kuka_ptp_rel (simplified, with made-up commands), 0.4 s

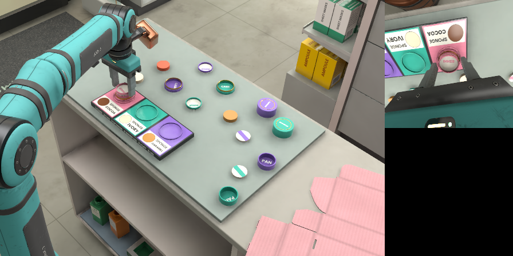R joints -24 -2 106 0 76 24, 576 232 64, 0 0 -100, 0 100 0, 57. Base. Camera -144 -603 1014, 55 44 -72, 64 -77 2

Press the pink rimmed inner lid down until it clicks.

PTP_REL {A1 0.02, A2 -0.19, A3 -1.12, A4 0.00, A5 1.31, A6 -0.02}
